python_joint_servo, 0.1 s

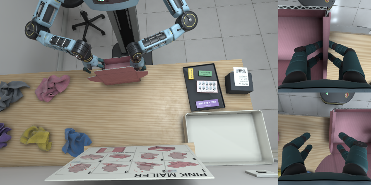R joints 58 43 -68 115 69 -99 -28, 410 -138 913, 0 0 -100, -7 100 0, 70, tips 19 -44 131, 19 43 131, -19 43 131, -19 -44 131. L joints 53 39 -75 111 60 -91 -18, 397 112 838, 1 0 -100, -7 100 0, 2, tips 19 11 127, 19 -8 127, -19 -8 127, -19 10 128. Torso joints 712. Base. Camera 830 186 1793, -27 -7 -96, 3 100 -9
right.servo_j([1.021, 0.742, -1.180, 2.001, 1.208, -1.731, -0.487])
right.gripper.move(0.070)
right.move_thumb(0.019, -0.044, 0.131)
right.move_index(0.019, 0.043, 0.131)
right.move_middle(-0.019, 0.043, 0.131)
right.move_ring(-0.019, -0.044, 0.131)
left.servo_j([0.926, 0.672, -1.315, 1.931, 1.043, -1.586, -0.314])
left.gripper.move(0.002)
left.move_thumb(0.019, 0.011, 0.127)
left.move_index(0.019, -0.008, 0.127)
left.move_middle(-0.019, -0.008, 0.127)
left.move_ring(-0.019, 0.010, 0.128)
torso.move(0.712)
base.move(0.000, 0.000, 0.000)

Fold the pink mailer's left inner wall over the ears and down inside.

right.servo_j([1.023, 0.739, -1.179, 1.995, 1.209, -1.732, -0.490])
right.gripper.move(0.064)
right.move_thumb(0.019, -0.038, 0.131)
right.move_index(0.019, 0.038, 0.131)
right.move_middle(-0.019, 0.037, 0.131)
right.move_ring(-0.019, -0.038, 0.131)
left.servo_j([0.915, 0.667, -1.325, 1.909, 1.035, -1.569, -0.324])
left.gripper.move(0.000)
left.move_thumb(0.019, -0.012, 0.113)
left.move_index(0.019, 0.026, 0.100)
left.move_middle(-0.019, 0.026, 0.100)
left.move_ring(-0.019, -0.026, 0.101)
torso.move(0.711)
base.move(0.000, 0.000, 0.001)
